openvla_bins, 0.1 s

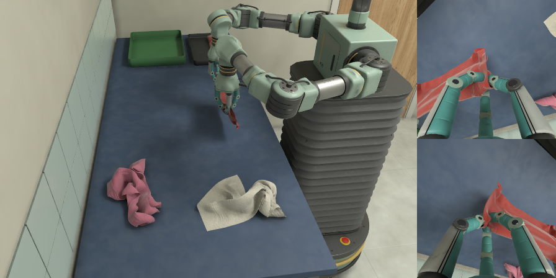R 42 -255 1541, 0 80 60, 13 60 -79, 1, tips 0 -4 147, 8 7 147, -8 6 148. L 66 -109 1348, 0 79 61, 11 61 -79, 2, tips 0 5 146, 11 -6 145, -5 -7 148. Base. Camera 874, 0 -80 -61

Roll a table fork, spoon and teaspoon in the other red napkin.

128 128 128 128 128 128 93 128 128 128 128 128 128 128 128 128 128 128 128 128 128 128 87 128 128 128 128 128 128 128 128 128 129 126 128
